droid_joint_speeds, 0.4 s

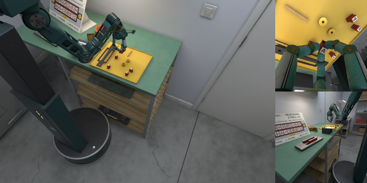R joints 31 22 113 15 -104 149, 439 -211 1010, -12 -12 -99, -99 -9 13, 15, tips 0 -12 150, 16 9 153, -15 8 153. Torso joints 756. Base. Camera -354 -683 1836, 52 21 -82, 44 -90 5

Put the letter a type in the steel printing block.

[-0.65, -0.05, 0.17, 0.06, -0.25, 0.16, 1.00, 0.000, 0.000, 0.000, 0.000, 0.000, 0.000, 0.000, 0.000, 0.000, 0.000, 0.000, 0.000, 0.000]
